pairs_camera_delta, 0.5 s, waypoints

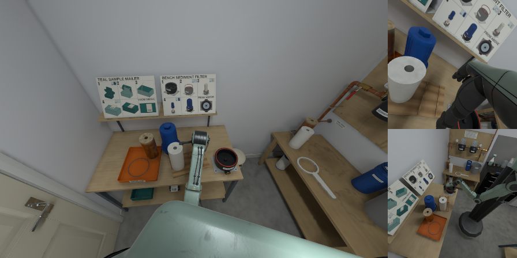R 14 116 876, 0 70 72, 2 -72 70, 115, tips 20 -13 147, 27 123 150, 6 125 149, -16 126 145. Base. Head -75 46. Camera 1020, 0 -70 -72

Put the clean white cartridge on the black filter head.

position x=-113 y=-25 z=+3 rotation rx=+0.1 ry=-5.0 rz=-4.8 thumb thumb_x=+0 thumb_y=+0 thumb_z=+0 index index_x=+0 index_y=+2 index_z=+0 middle middle_x=+0 middle_y=+0 middle_z=+0 ring ring_x=+0 ring_y=+0 ring_z=+0 | base forward=+0 left=+0 turn_left=+0.0 | head pan=+0.2 tilt=+0.0
